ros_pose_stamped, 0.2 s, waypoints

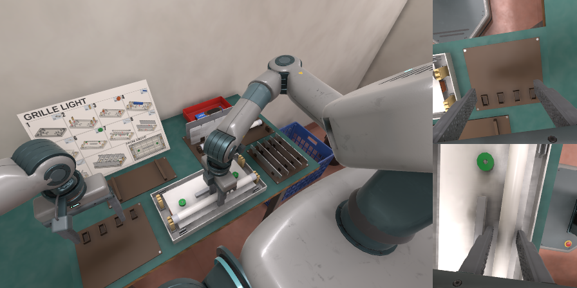R 376 4 48, 0 0 -100, -100 -3 0, 40. L 395 345 165, 0 0 -100, -3 100 0, 100. Base. Camera 54 221 734, 57 -37 -73, -51 -86 3
right_pose: {position: {x: 0.3760, y: 0.0040, z: 0.0475}, orientation: {x: 0.716, y: -0.698, z: -0.001, w: 0.001}}
right_gripper: {position: 0.0404}
left_pose: {position: {x: 0.3949, y: 0.3447, z: 0.1653}, orientation: {x: 0.015, y: -1.000, z: 0.002, w: 0.001}}
left_gripper: {position: 0.0995}
base: {forward: 0.0000, left: 0.0000, turn_left: 0.000}

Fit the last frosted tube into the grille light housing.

right_pose: {position: {x: 0.3759, y: 0.0037, z: 0.0548}, orientation: {x: 0.716, y: -0.698, z: -0.001, w: 0.001}}
left_pose: {position: {x: 0.3949, y: 0.3446, z: 0.1655}, orientation: {x: 0.015, y: -1.000, z: 0.002, w: 0.001}}
base: {forward: 0.0001, left: 0.0001, turn_left: 0.000}
